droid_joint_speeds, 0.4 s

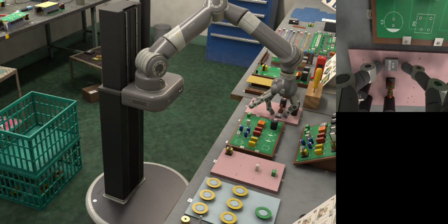R joints -59 52 -58 91 26 77 146, 618 211 40, -1 0 -100, -100 -1 1, 37, tips 0 -31 176, 30 125 157, 0 29 178, -30 122 159. Torso joints 655. Base. Camera 777 -1396 881, -36 79 -49, 90 43 3

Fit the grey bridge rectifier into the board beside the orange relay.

[0.00, 0.02, 0.01, 0.00, 0.02, -0.02, 0.00, 0.82, 0.000, 0.014, 0.000, 0.000, 0.000, 0.000, 0.000, -0.013, 0.000, 0.000, -0.002, 0.002, 0.000, 0.000, 0.000, 0.000]
